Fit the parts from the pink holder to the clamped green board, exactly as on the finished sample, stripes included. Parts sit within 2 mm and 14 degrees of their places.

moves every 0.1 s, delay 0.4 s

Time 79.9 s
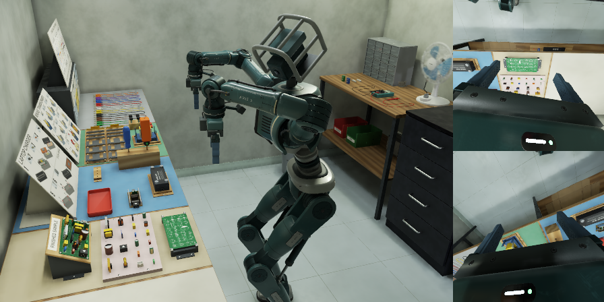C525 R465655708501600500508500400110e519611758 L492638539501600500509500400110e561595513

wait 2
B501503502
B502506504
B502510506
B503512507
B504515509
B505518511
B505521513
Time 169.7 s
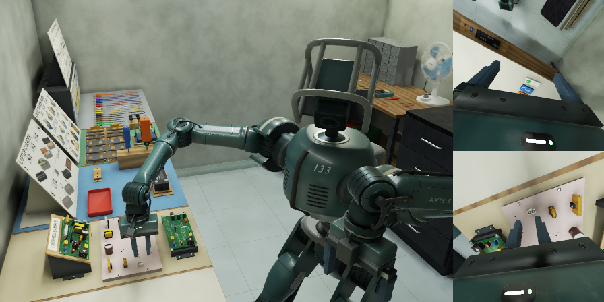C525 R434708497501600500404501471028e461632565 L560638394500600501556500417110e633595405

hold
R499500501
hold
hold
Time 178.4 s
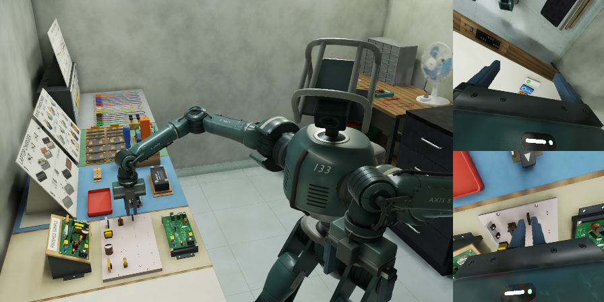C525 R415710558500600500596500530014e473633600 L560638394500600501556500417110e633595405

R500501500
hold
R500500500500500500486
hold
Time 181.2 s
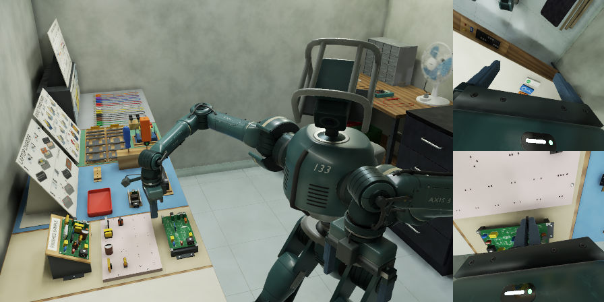C525 R441701543500600500446500584004e478630607 L560639394500600501556500417110e633595405

R523503486500452499500
R521504487500455499500e495497492
R517507489500463500500e495495492
R512508492500473500500e496497494
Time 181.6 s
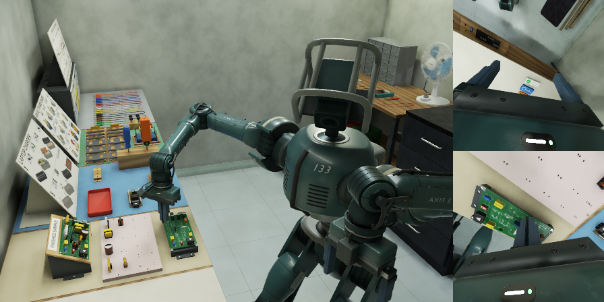C525 R452701536500600500402500519004e477631606 L560638394500600501556500417110e633595405

R507510496500486500500e497502496
R503510499
R501508500
hold
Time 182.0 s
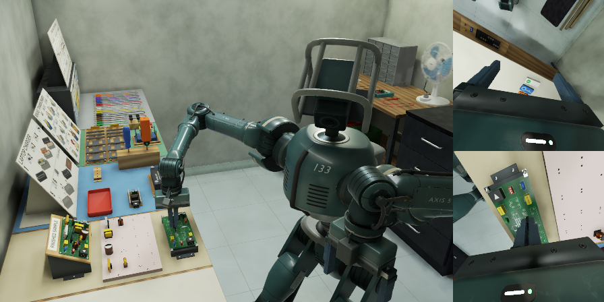C525 R458704532500600500403500474004e475630603 L560639394500600501556500417110e633595405

hold
R499500500
hold
hold
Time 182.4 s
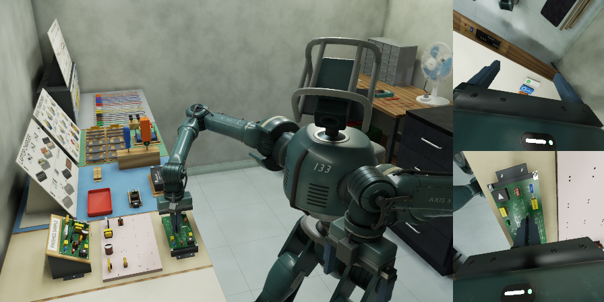C525 R459707532500600500404500470004e475631602 L560639394500600501556500417110e633595405

hold
R500503500
R500507500
R500508500
R500507500
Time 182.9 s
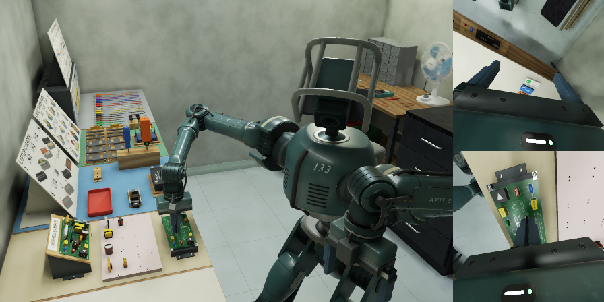C525 R458707532500600500404500471004e475631602 L560639394500600501556500417110e633595405

hold
hold
hold
R500501500
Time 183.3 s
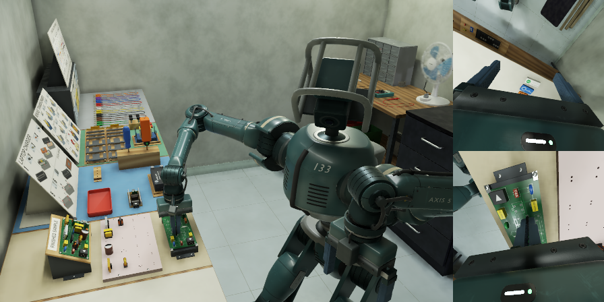C525 R458710532500600500404500471004e474631602 L560638394500600501556500417110e633595405

R500502500500500500510
R500502501500500500505
hold
R500500500
R500499500
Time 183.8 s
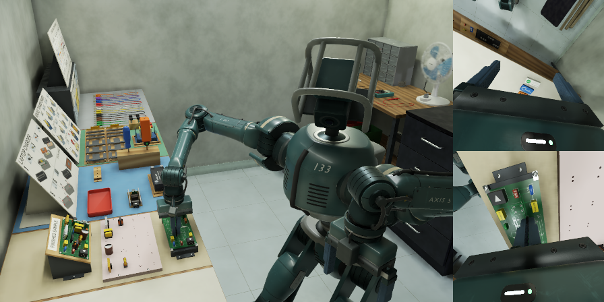C525 R458710532500600500404500471005e474632601 L560638394500600501556500417110e633595405

R500495500
R500491500
R500487500
R498486500
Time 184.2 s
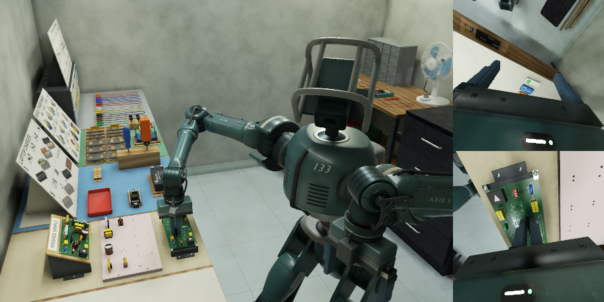C525 R458710532500600500404500471008e474632602 L560638394500600501556500417110e633595405

R490487503
R480490507
R467493513
R456496516500500500519
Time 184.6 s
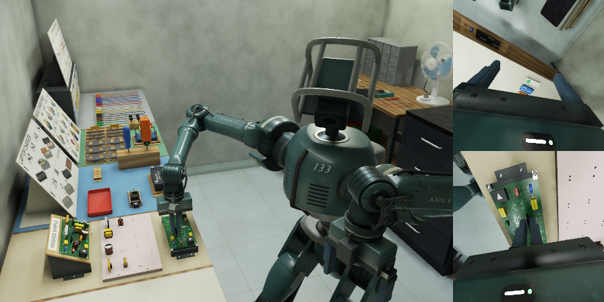C525 R458706532500600500404500471008e475631603 L560638394500600501556500417110e633595405

R449498518
R448500519
R447501519e492497487
R447502519e490495483
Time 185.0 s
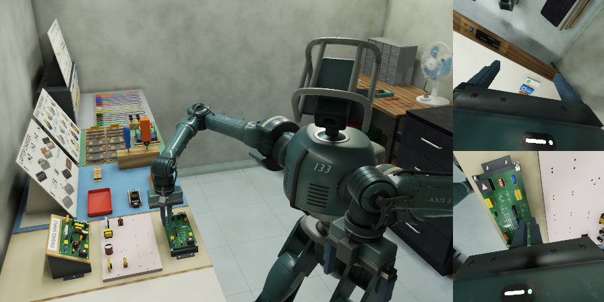C525 R443702538500600500404500471018e476631604 L560638394500600501556500417110e633595405

R448502519e489498481
R452504518
R461508514
R472510510
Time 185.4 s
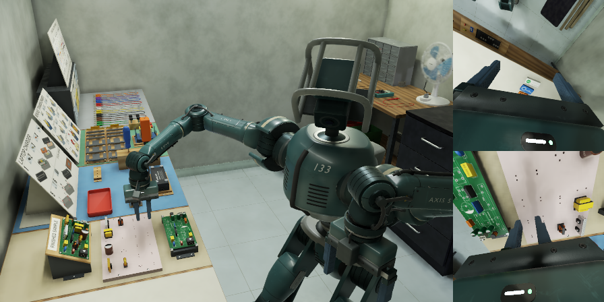C525 R424703545501600500404501471027e473630599 L560639394500600501556500417110e633595405

R485509505
R494507502
R499505499500500500500
hold
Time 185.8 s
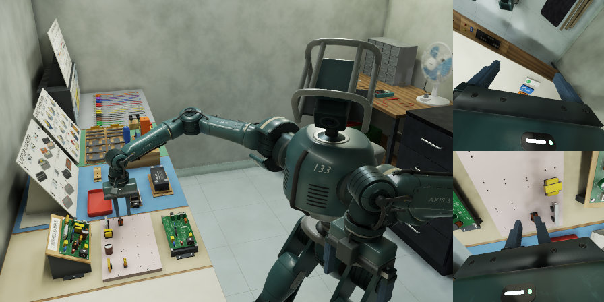C525 R406706552501600500404501471027e468631591 L560638394500600501556500417110e633595405

hold
hold
hold
R500508500
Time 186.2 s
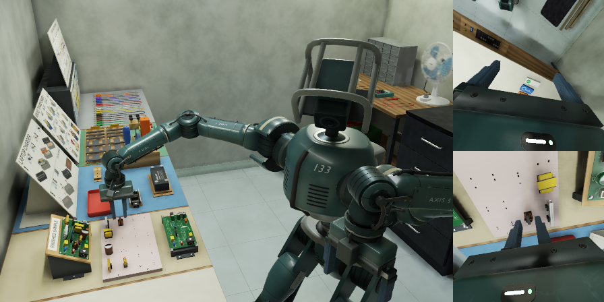C525 R406708551501600500404501471027e467632589 L560639394500600501556500417110e633595405

R500515500
R501515500
R500509500
R500505500
hold
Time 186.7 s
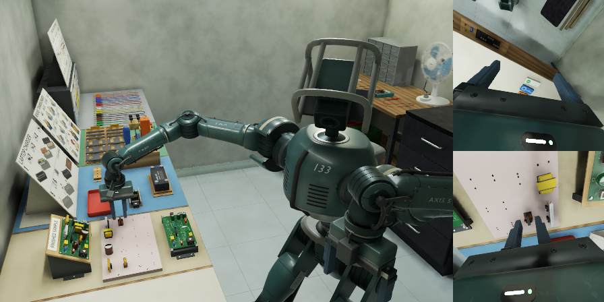C525 R406711552501600500404501471027e467633589 L560639394500600501556500417110e633595405

R500500500
R500499500500500500482
hold
R500500500
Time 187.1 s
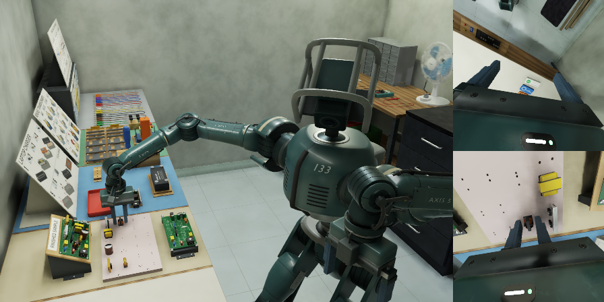C525 R406713552501600500404501471027e467635588 L560638394500600501556500417110e633595405

hold
hold
hold
R500494500
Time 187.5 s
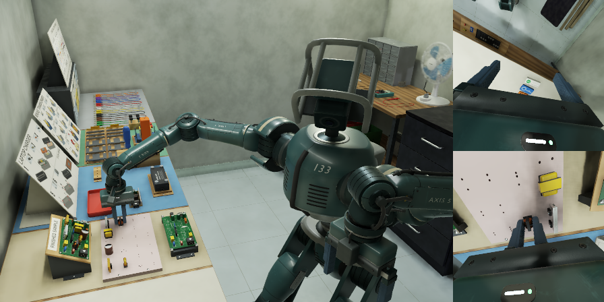C525 R406713552501600500404501471017e467634588 L560638394500600501556500417110e633595405

R502488500
R509482496
R518481492
R530482487
R540486483
R546489480
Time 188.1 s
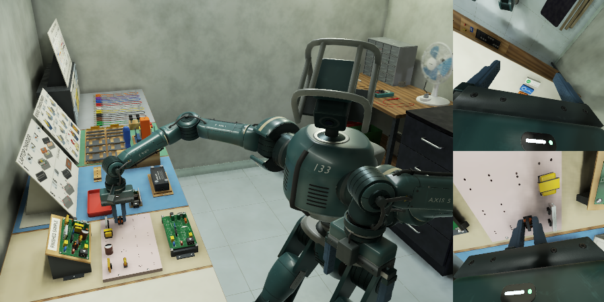C525 R407710551501600500404501471017e468633590 L560638394500600501556500417110e633595405

R548491479
R549494479e507496511
R549495479e505494507
R549497479
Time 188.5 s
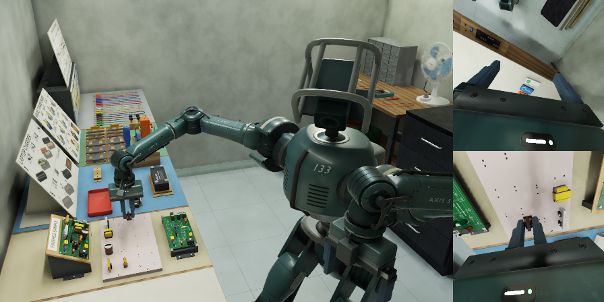C525 R420703545500600500404500471017e472630598 L560638394500600501556500417110e633595405

R549498479
R547501480
R544504481
R536508484
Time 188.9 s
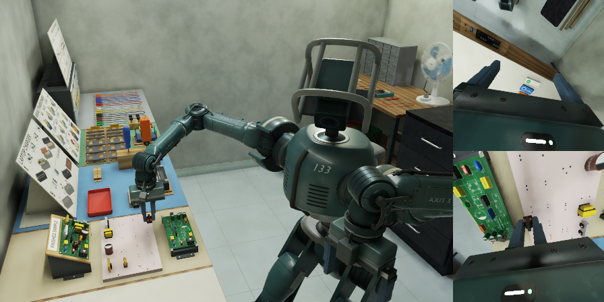C525 R440700536500600500404500471017e474629601 L560639394500600501556500417110e633595405

R526510489
R513511494
R504511498
R500508500
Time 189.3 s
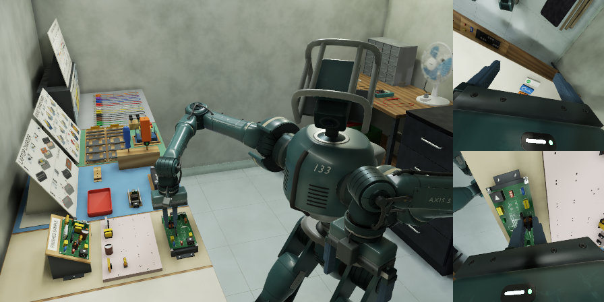C525 R460702527500600500404500471017e473629599 L560638394500600501556500417110e633595405

R500504500
hold
hold
hold
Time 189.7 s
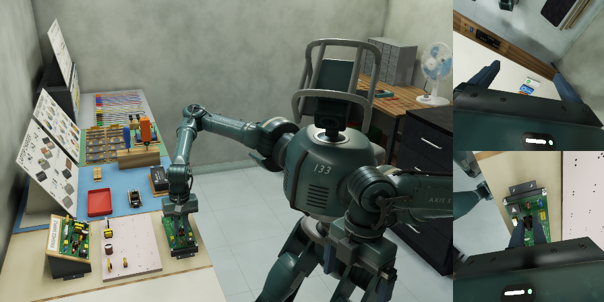C525 R464706526501600500404501471017e472630597 L560638394500600501556500417110e633595405

R500504500
R500507500
R500508500
R499506500
hold
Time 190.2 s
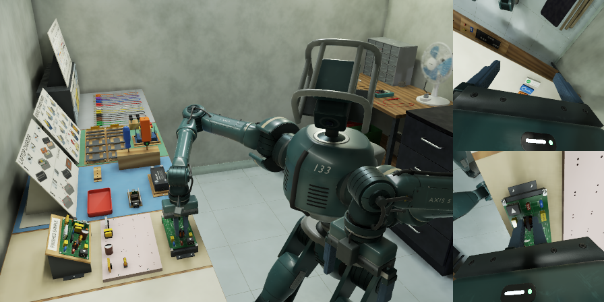C525 R464707526501600500404501471017e472630597 L560638394500600501556500417110e633595405

R500501500
hold
hold
R500501500
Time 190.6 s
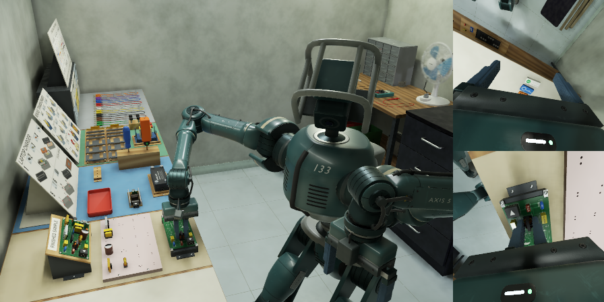C525 R464709526501600500404501471017e471631597 L560638394500600501556500417110e633595405

R500502500500500500510
R500502500500500500504
hold
hold
R500499500
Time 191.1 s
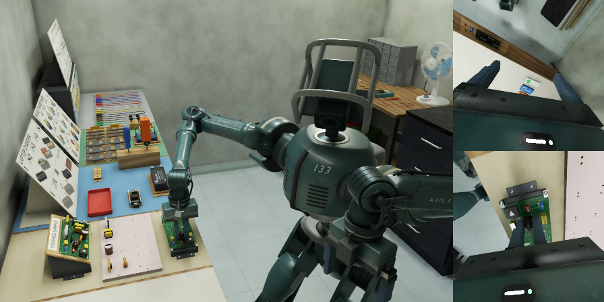C525 R464710526501600500404501471024e471631597 L560638394500600501556500417110e633595405

R500496500
R500491500
R500487500
R499486499
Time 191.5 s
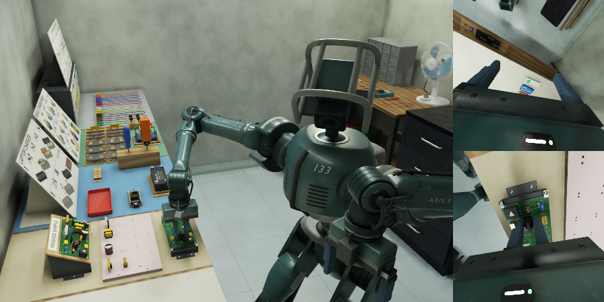C525 R464710526501600500404501471021e471631597 L560638394500600501556500417110e633595405

R493488494e498493496
R484491489e494492488
R474494482500500500500e490493478
R466496476500500500497e488494473
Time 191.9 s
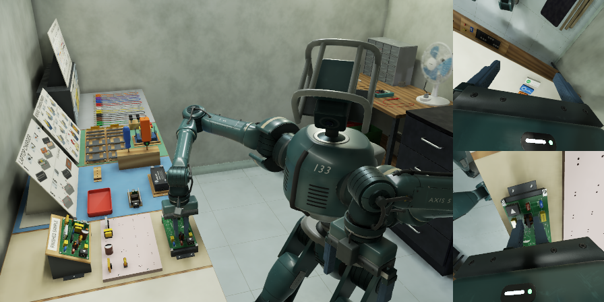C525 R463704525501600500404501471021e472630598 L560638394500600501556500417110e633595405

R461498472
R459498470
R459500470
R459501471
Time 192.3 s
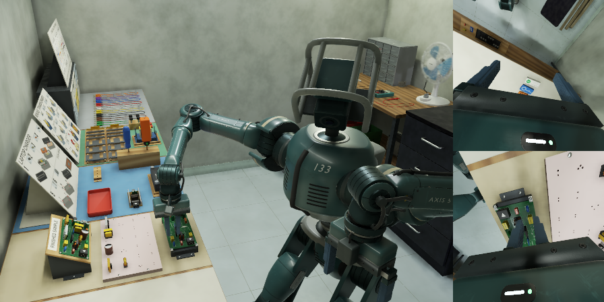C525 R452702517501600500404501471018e468627590 L560639394500600501556500417110e633595405

R460503472
R463504474
R470506478
R478508485
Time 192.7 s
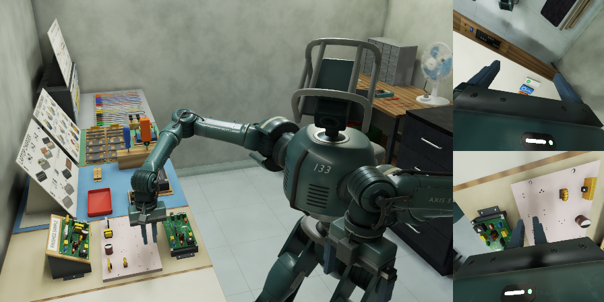C525 R436702507501600500404501471018e463627574 L560638394500600501556500417110e633595405

R488508492
R495507498
R499505500
hold
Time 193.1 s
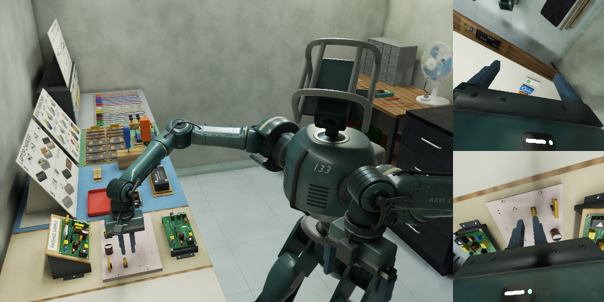C525 R424705498501600500404501471018e461631560 L560639394500600501556500417110e633595405

R500501500
hold
hold
hold
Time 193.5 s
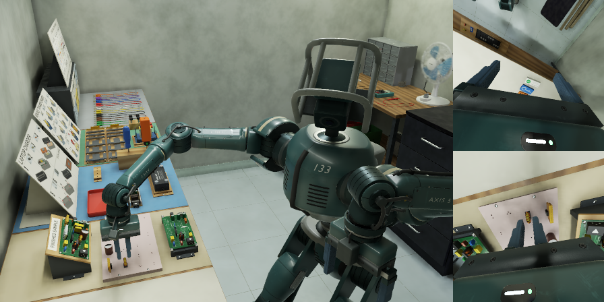C525 R422707497501600500404501471018e461632559 L560638394500600501556500417110e633595405

R501508500
R501516500
R500517500
R500512500
hold
R500502500
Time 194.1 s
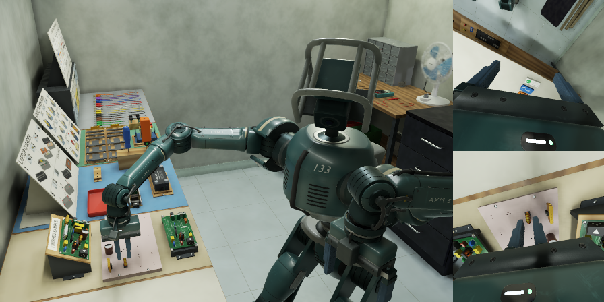C525 R423710497501600500404500471018e461634558 L560638394500600501556500417110e633595405

hold
R500500500500500500482
R500500500
Re500497498
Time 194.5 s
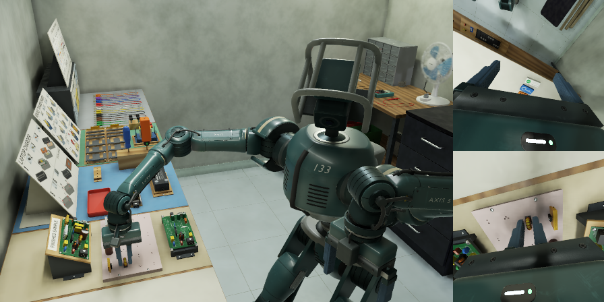C525 R423713497501600500404501471018e461635558 L560638394500600501556500417110e633595405

hold
hold
hold
hold
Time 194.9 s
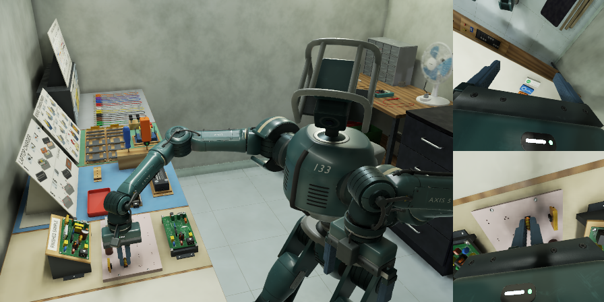C525 R423713497501600500404501471009e461635558 L560638394500600501556500417110e633595405

R500494500
R501488501
R507480507
R516477514
R526478524
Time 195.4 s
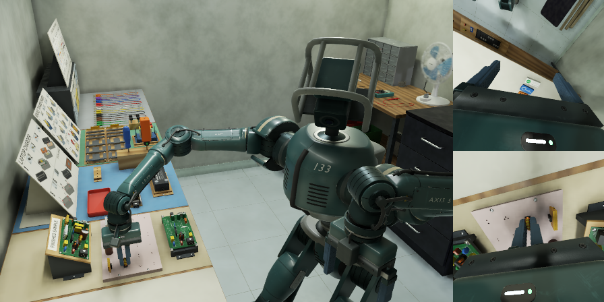C525 R423712497501600500404501471009e461634558 L560639394500600501556500417110e633595405

R534483531
R539488536
R542491537e513493547
R542493537e516496547
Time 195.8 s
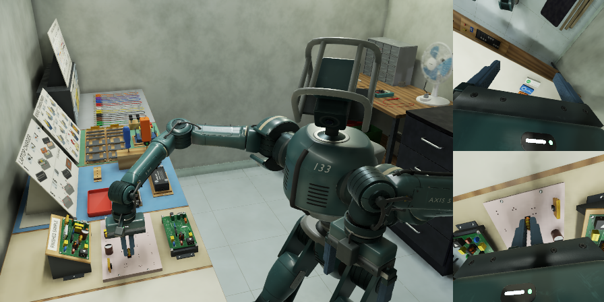C525 R429704502500600500404500471009e462629567 L560639394500600501556500417110e633595405

R542495537e518501545
R541499537e520504544
R538503534
R531508528
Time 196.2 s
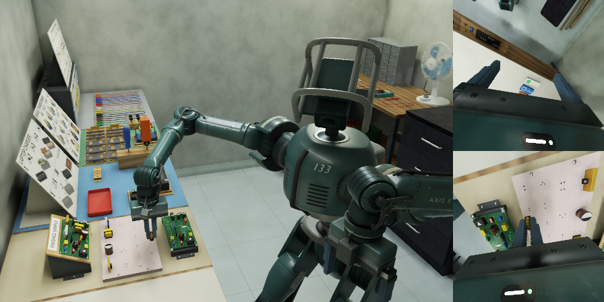C525 R448699519500600499404500471009e467626587 L560639394500600501556500417110e633595405

R522512520
R512513511
R504512504
R500509500
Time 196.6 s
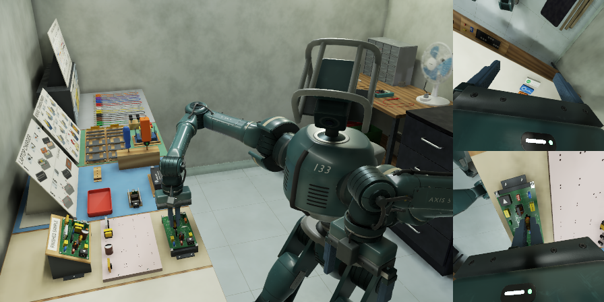C525 R462701532501600500404500471009e475629603 L560638394500600501556500417110e633595405

R499506499
R500503500
R500502500
R500501500
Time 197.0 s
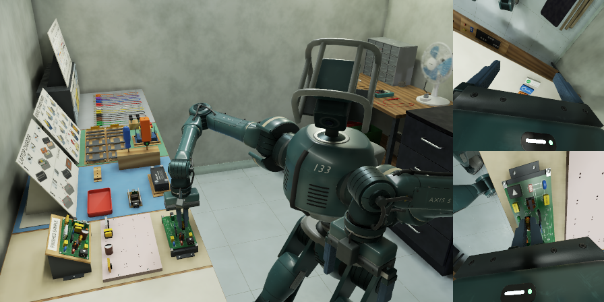C525 R464705533501600500404501471009e477631605 L560638394500600501556500417110e633595405

hold
hold
R500504500
R500507500
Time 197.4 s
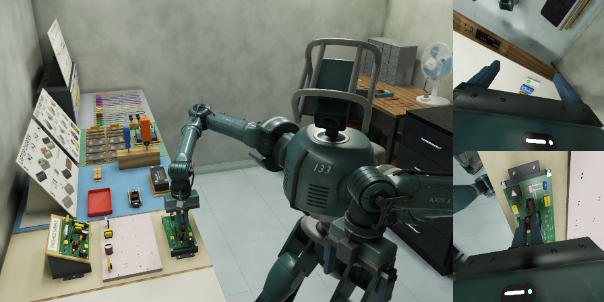C525 R464706533501600500404501471009e477631605 L560638394500600501556500417110e633595405

R500508500
R500506499
R500504500
hold
hold
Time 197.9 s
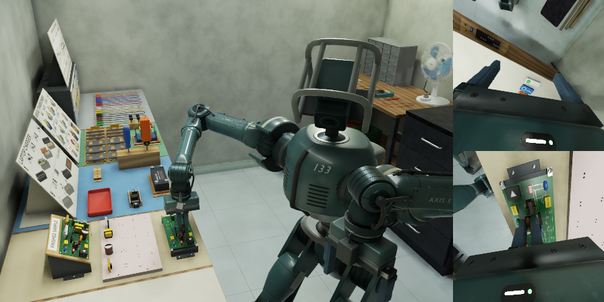C525 R464708533501600500404501471009e476632605 L560638394500600501556500417110e633595405

hold
R500501500
R500502500500500500510
R500502500500500500504
R500501500
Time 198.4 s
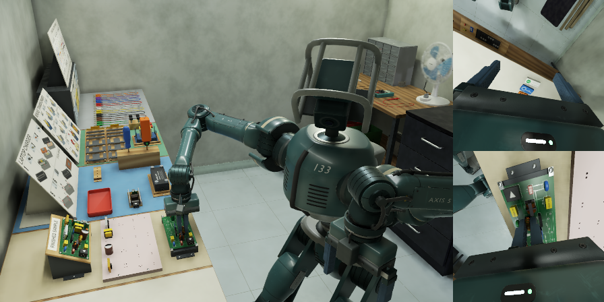C525 R464709533501600500404501471009e476632604 L560638394500600501556500417110e633595405

R500495500
R500489500
R500484500
R499481498
R492484494
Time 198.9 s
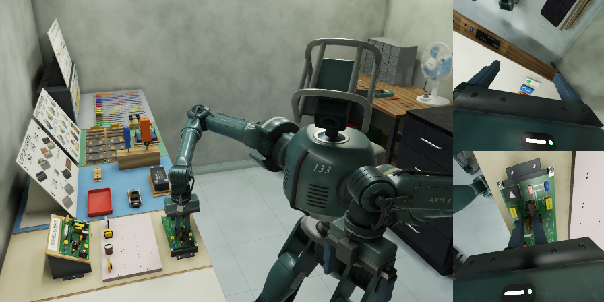C525 R464710533501600500404501471019e476632604 L560639394500600501556500417110e633595405

R483488487
R472493479e485488475
R464496472500500500503
R458498468
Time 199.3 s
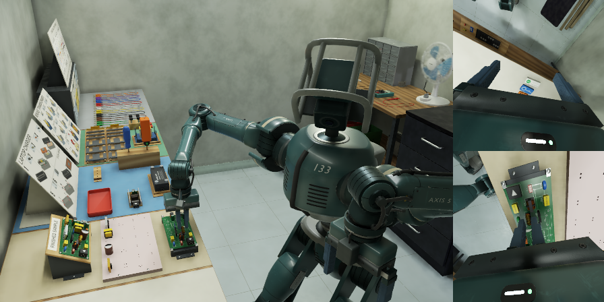C525 R464703533501600500404501471013e476631605 L560638394500600501556500417110e633595405

R457500466
R456501466
R456501466
R456503466
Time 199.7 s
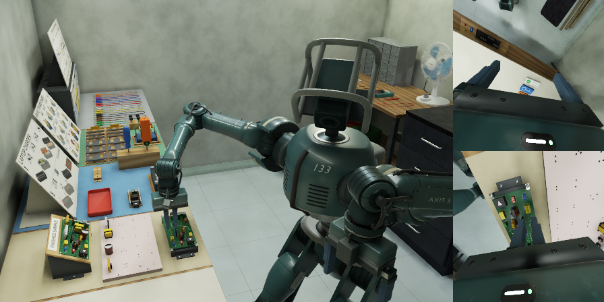C525 R451700524501600500404501471016e469627592 L560638394500600501556500417110e633595405

R456504466e491504449
R457506467
R459507469
R468511476
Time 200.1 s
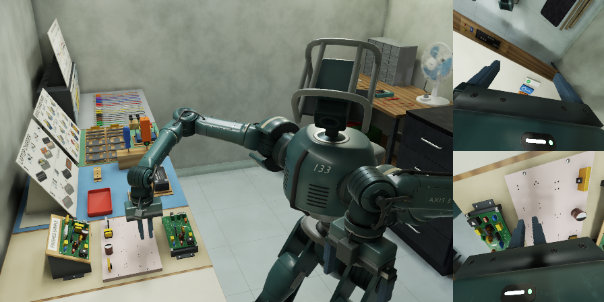C525 R433700510501600500404501471016e463627573 L560638394500600501556500417110e633595405

R477512483
R487511491
R495509497
hold
